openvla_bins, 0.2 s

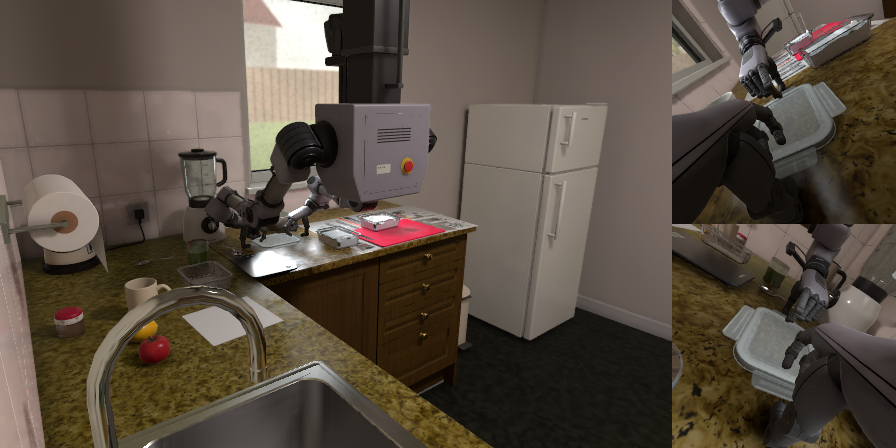R -174 55 1897, -14 99 9, -88 -8 -47, 25, tips 16 19 108, 23 74 109, 5 43 75, -11 40 66, -27 38 59. L -327 85 1790, 22 92 33, -68 39 -62, 25, tips 15 -19 108, 23 -74 109, 5 -44 74, -11 -40 66, -27 -38 60. Base. Camera 570, 0 -96 -27

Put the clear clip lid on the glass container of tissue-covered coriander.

127 128 128 128 128 128 68 128 128 128 128 128 128 128 128 128 128 128 128 128 128 128 129 128 128 128 128 128 69 128 128 128 128 128 128 128 128 128 128 128 128 128 128 128 128 128 128
